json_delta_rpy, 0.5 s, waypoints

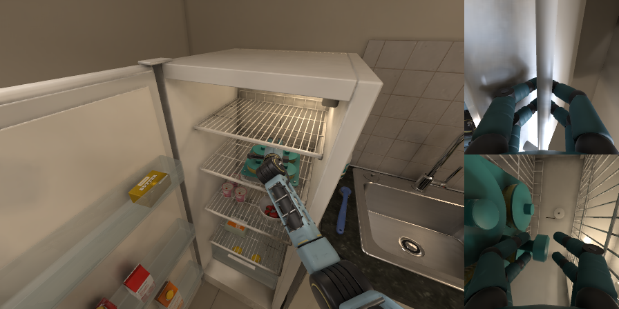R 762 -172 716, 94 -27 -22, 23 0 97, 35, tips 19 -26 131, 19 26 131, -19 25 131, -19 -25 131. L 267 487 630, 59 -81 1, 81 59 0, 0, tips 19 6 130, 19 -7 131, -19 -5 131, -19 8 130. Base. Head 0 34. Camera 142 3 1113, 82 0 -57, 0 -100 0

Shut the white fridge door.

{"right": {"position": {"x": -81.7, "y": 23.4, "z": -0.2}, "thumb": {"thumb_x": 0.1, "thumb_y": -0.8, "thumb_z": 0.0}, "index": {"index_x": 0.0, "index_y": 0.2, "index_z": -0.2}, "middle": {"middle_x": 0.0, "middle_y": 0.1, "middle_z": -0.5}, "ring": {"ring_x": 0.0, "ring_y": 0.1, "ring_z": 0.1}}, "left": {"position": {"x": -0.3, "y": 0.1, "z": 0.2}, "thumb": {"thumb_x": 0.0, "thumb_y": -2.0, "thumb_z": -1.1}, "index": {"index_x": 0.0, "index_y": 2.9, "index_z": -2.3}, "middle": {"middle_x": 0.0, "middle_y": 3.2, "middle_z": -2.1}, "ring": {"ring_x": 0.0, "ring_y": -3.2, "ring_z": -1.4}}, "base": {"forward": 0.1, "left": 0.1, "turn_left": 0.0}}
